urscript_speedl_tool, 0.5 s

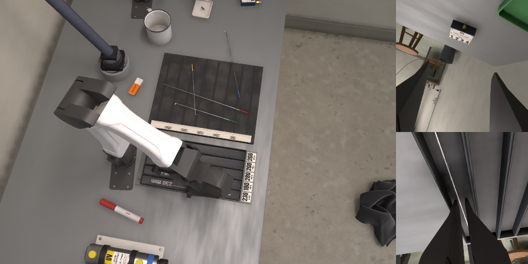R -4 1016 205, 33 94 -4, 16 -2 99, 9. L 35 908 890, 71 70 -5, -8 15 99, 75. Camera 1032, -1 94 35, 100 1 0

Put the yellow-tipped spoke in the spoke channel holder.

speedl(in_tool([-0.010, 0.114, -0.099, -0.25, 0.03, -0.77]), a=5) # right
rq_move(217) # right
speedl(in_tool([0.000, 0.000, 0.000, 0.00, 0.00, 0.00]), a=5) # left
rq_move(0) # left
